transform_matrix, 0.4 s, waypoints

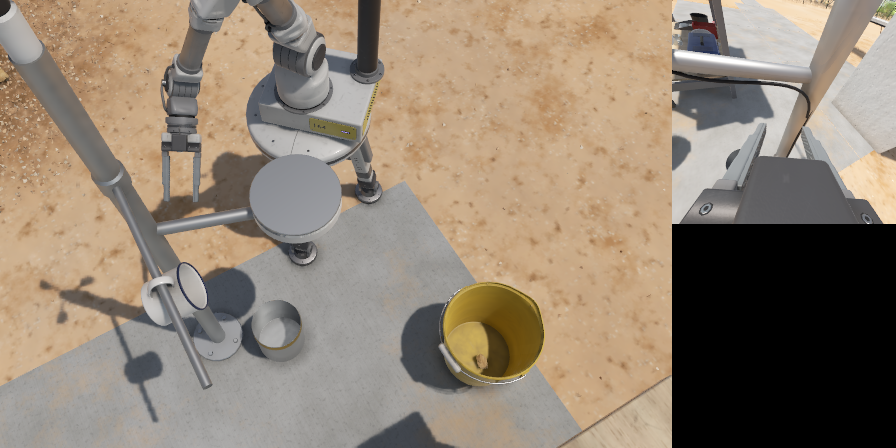R 417 -157 743, 83 19 -53, 29 -95 12, 51. Camera 958 376 1936, -42 -14 -90, -27 96 -2
matrix: 0.485 0.289 0.825 0.417 0.250 -0.950 0.186 -0.157 0.838 0.116 -0.533 0.743; gripper: 0.051

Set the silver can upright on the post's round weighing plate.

matrix: 0.555 0.350 0.755 0.404 0.290 -0.932 0.219 -0.165 0.780 0.097 -0.619 0.591; gripper: 0.054
